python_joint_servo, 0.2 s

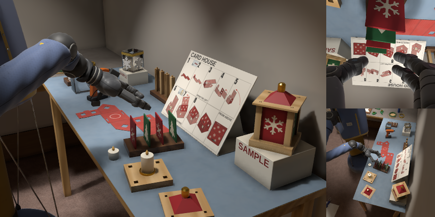R joints 75 36 -75 132 -58 -39 27, 671 102 182, 52 60 -60, -76 65 -1, 52, tips 0 -38 177, 15 36 178, -15 36 178. Torso joints 610. Base. Camera 1209 -922 644, -37 84 -39, 92 40 -1
arm.servo_j([1.307, 0.630, -1.306, 2.309, -1.005, -0.676, 0.470])
arm.gripper.move(0.052)
arm.move_thumb(0.000, -0.038, 0.177)
arm.move_index(0.015, 0.036, 0.178)
arm.move_middle(-0.015, 0.036, 0.178)
torso.move(0.610)
base.move(0.000, 0.000, 0.000)

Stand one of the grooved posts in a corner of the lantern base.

arm.servo_j([1.304, 0.635, -1.304, 2.305, -1.000, -0.673, 0.463])
arm.move_index(0.015, 0.037, 0.178)
base.move(-0.040, 0.033, 0.001)
